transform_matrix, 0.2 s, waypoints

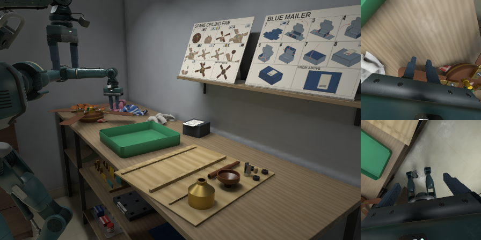R 405 -99 423, 0 0 -100, 0 -100 0, 110. L 320 591 130, 0 1 -100, -99 13 0, 26. Base. Camera 843 -932 477, -7 96 -26, 100 8 1
right matrix: 1.000 -0.001 0.001 0.405 -0.001 -1.000 0.000 -0.099 0.001 0.000 -1.000 0.423; gripper: 0.110
left matrix: -0.130 -0.991 0.004 0.320 -0.991 0.130 0.009 0.591 -0.010 -0.003 -1.000 0.130; gripper: 0.026
base: 0.000 0.000 0.000

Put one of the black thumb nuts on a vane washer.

right matrix: 1.000 -0.001 0.000 0.405 -0.001 -1.000 0.001 -0.100 0.000 -0.001 -1.000 0.423
left matrix: -0.061 -0.998 0.008 0.366 -0.998 0.061 -0.004 0.548 0.003 -0.008 -1.000 0.130
